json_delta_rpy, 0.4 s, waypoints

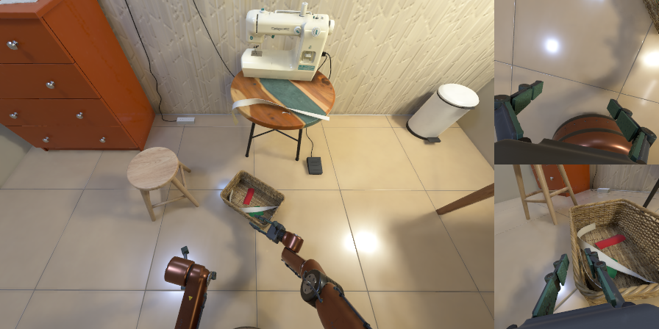R 756 -47 112, 54 70 -46, 82 -56 11, 40. L 459 221 281, 0 0 -100, 0 -100 0, 138. Camera 402 0 1277, 54 0 -84, 0 -100 0

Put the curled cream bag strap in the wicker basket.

{"right": {"position": {"x": -19.8, "y": -28.3, "z": 94.4}, "rotation": {"roll": -0.2, "pitch": -0.4, "yaw": 1.5}}, "left": {"position": {"x": 0.1, "y": 0.1, "z": 0.0}, "rotation": {"roll": 0.0, "pitch": 0.0, "yaw": 0.1}}}
